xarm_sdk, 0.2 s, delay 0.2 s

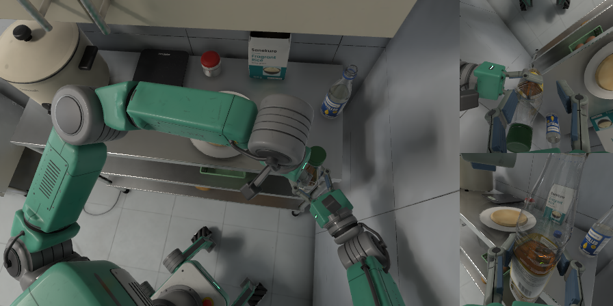R 577 -13 103, 32 93 -17, 95 -32 0, 53. L 517 1 194, 11 -9 -99, -19 98 -11, 61. Camera 360 -57 736, 19 30 -93, 70 -71 -9
right.set_servo_cartesian([576.6, -13.3, 103.2, 178.5, -80.2, 72.5])
right.set_gripper_position(389)
left.set_servo_cartesian([517.5, 1.0, 194.4, -173.8, 5.1, -168.2])
left.set_gripper_position(447)

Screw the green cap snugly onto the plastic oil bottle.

right.set_servo_cartesian([649.0, 37.9, 91.1, 178.9, -80.2, 63.9])
right.set_gripper_position(321)
left.set_servo_cartesian([518.6, 30.3, 156.2, -161.4, -4.1, -136.6])
